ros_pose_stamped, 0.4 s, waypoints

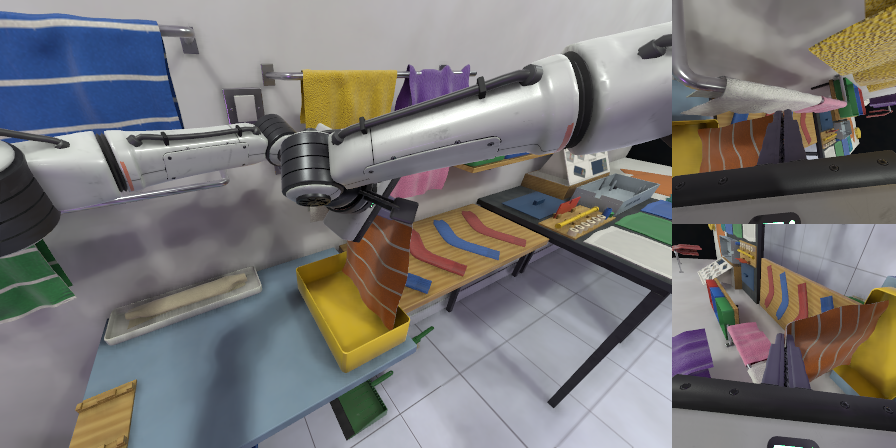R 571 -118 345, 63 -55 -54, -27 51 -82, 2. L 748 -29 345, 72 -47 -51, 25 -51 82, 3. Base. Head 0 32. Camera 160 0 575, 85 0 -53, 0 -100 0
right_pose: {position: {x: 0.5714, y: -0.1180, z: 0.3452}, orientation: {x: -0.278, y: 0.834, z: -0.411, w: 0.242}}
right_gripper: {position: 0.0022}
left_pose: {position: {x: 0.7483, y: -0.0295, z: 0.3454}, orientation: {x: 0.817, y: 0.298, z: 0.295, w: 0.396}}
left_gripper: {position: 0.0026}
base: {forward: 0.0000, left: 0.0000, turn_left: 0.000}
head: {pan: -0.001, tilt: 0.557}

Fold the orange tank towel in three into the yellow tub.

right_pose: {position: {x: 0.5714, y: -0.1180, z: 0.3432}, orientation: {x: -0.279, y: 0.834, z: -0.411, w: 0.242}}
right_gripper: {position: 0.0050}
left_pose: {position: {x: 0.7483, y: -0.0295, z: 0.3434}, orientation: {x: 0.817, y: 0.298, z: 0.295, w: 0.396}}
left_gripper: {position: 0.0032}
